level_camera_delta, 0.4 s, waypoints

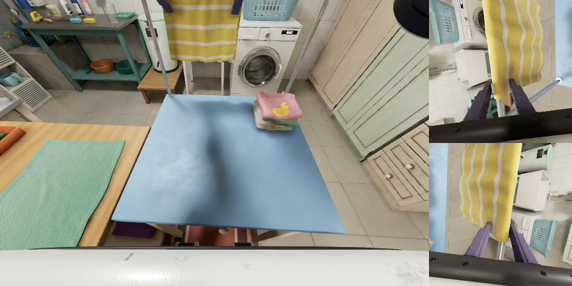R 68 78 626, -3 64 77, 5 -77 64, 44. L -149 77 640, 10 64 76, 0 77 -64, 43. Base. Head 0 52. Camera 1228, 0 79 61, 100 0 0

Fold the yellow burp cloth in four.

R499505496500500500500 L499504495500500500500 B500500500
